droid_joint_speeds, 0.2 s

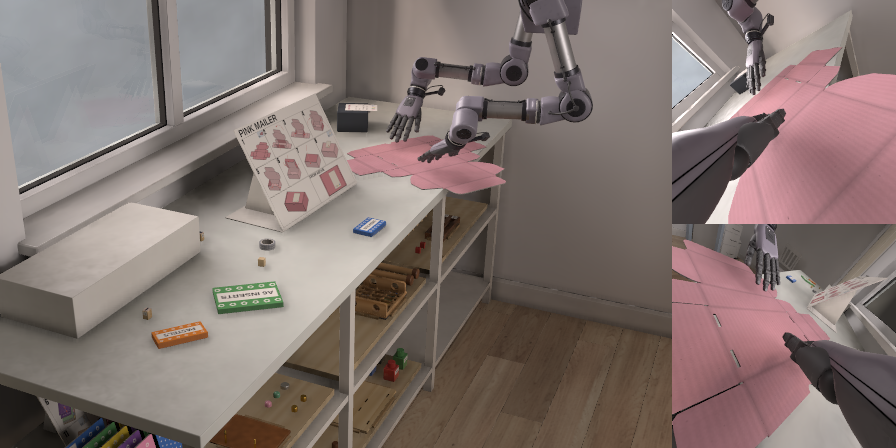R joints 2 0 92 36 -83 -74, 411 -172 799, 0 0 -100, 29 96 0, 26, tips 56 104 74, 30 140 102, 5 150 106, -20 141 102, -44 120 88. L joints -27 0 116 33 -69 -63, 262 181 798, 0 0 -100, -55 83 0, 28, tips 56 -103 74, 30 -143 97, 5 -149 106, -20 -145 98, -45 -123 84. Torso joints 640. Base. Camera 126 2822 1793, 17 -90 -41, -98 -18 1

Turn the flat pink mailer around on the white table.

[-0.58, 0.09, 0.58, -0.04, 0.39, 0.55, 0.72, 0.000, 0.000, 0.000, -0.001, 0.017, -0.016, 0.000, 0.004, -0.005, 0.000, 0.000, 0.000, 0.000, 0.000, 0.000, 0.67, 0.12, -0.43, 0.22, -0.52, -0.35, 0.69, 0.000, 0.000, 0.000, 0.000, 0.000, 0.000, 0.000, 0.000, 0.000, 0.000, 0.000, 0.000, 0.000, 0.000, 0.000, 0.000, 0.000, 0.000, 0.00]
